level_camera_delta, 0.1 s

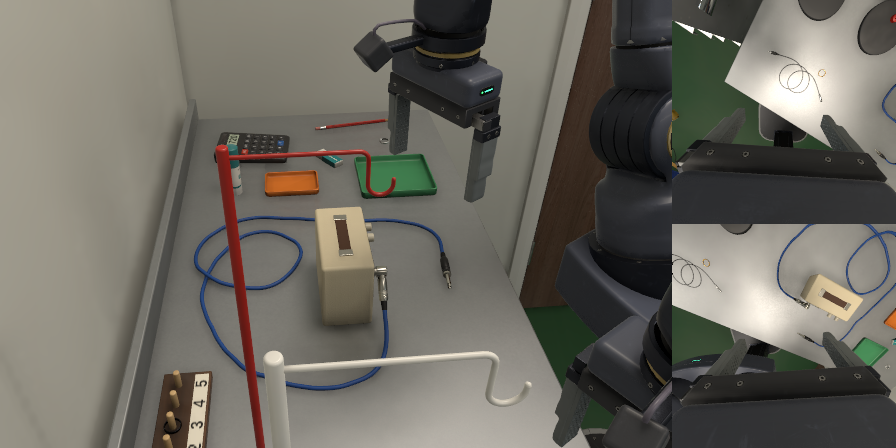R 107 342 569, 0 100 0, -58 0 81, 110. L 217 414 237, 0 100 0, -58 0 81, 110. Base. Camera 623, 0 60 80, 100 0 0

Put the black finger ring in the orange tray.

R501499501500500500500 L501499501500500500500 B503501506
